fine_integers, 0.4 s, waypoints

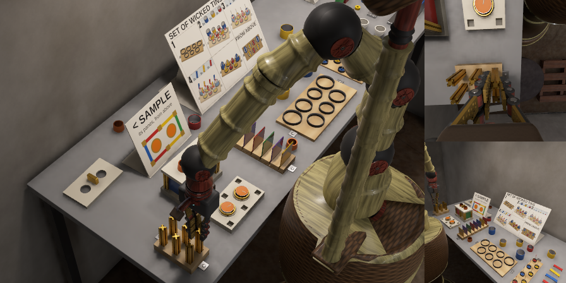R 273 345 115, -1 -1 -100, -100 -9 1, 15. Base. Camera -300 985 1398, 44 -52 -74, -75 -66 2
27318,34498,11465,23086,-21151,42,1492,0,0,0

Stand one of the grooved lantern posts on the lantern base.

27533,29705,16921,23100,-21156,46,746,-3,20,1
